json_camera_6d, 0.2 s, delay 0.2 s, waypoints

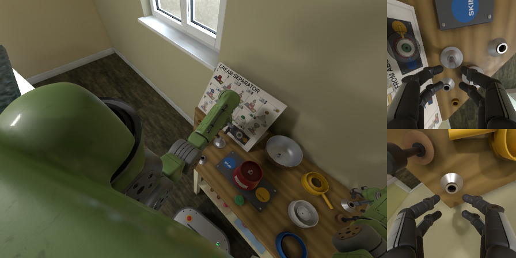R 759 330 690, 34 49 81, -14 -82 55, 42, tips 18 -29 147, 18 29 147, -18 29 147, -18 -29 147. L 148 16 862, 0 56 83, -86 42 -29, 31, tips 18 24 146, 18 -24 146, -18 -24 146, -18 23 146. Base. Camera 1586, 0 -56 -83
{"right": {"position": [0.759, 0.330, 0.690], "rotation": [-0.930, 0.302, 0.208, -0.143, -0.820, 0.554], "gripper": 0.042, "thumb": [0.018, -0.029, 0.147], "index": [0.018, 0.029, 0.147], "middle": [-0.018, 0.029, 0.147], "ring": [-0.018, -0.029, 0.147]}, "left": {"position": [0.148, 0.016, 0.862], "rotation": [0.510, 0.713, -0.481, -0.860, 0.423, -0.285], "gripper": 0.031, "thumb": [0.018, 0.024, 0.146], "index": [0.018, -0.024, 0.146], "middle": [-0.018, -0.024, 0.146], "ring": [-0.018, 0.023, 0.146]}, "base": [0.000, 0.000, 0.000]}

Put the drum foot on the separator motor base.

{"right": {"position": [0.759, 0.330, 0.690], "rotation": [-0.930, 0.302, 0.207, -0.143, -0.820, 0.554], "gripper": 0.043, "thumb": [0.018, -0.029, 0.147], "index": [0.018, 0.028, 0.147], "middle": [-0.018, 0.028, 0.147], "ring": [-0.018, -0.029, 0.147]}, "left": {"position": [0.148, 0.034, 0.890], "rotation": [0.513, 0.711, -0.481, -0.858, 0.428, -0.284], "gripper": 0.032, "thumb": [0.018, 0.024, 0.146], "index": [0.018, -0.024, 0.147], "middle": [-0.018, -0.024, 0.147], "ring": [-0.018, 0.024, 0.147]}, "base": [0.000, 0.000, 0.000]}
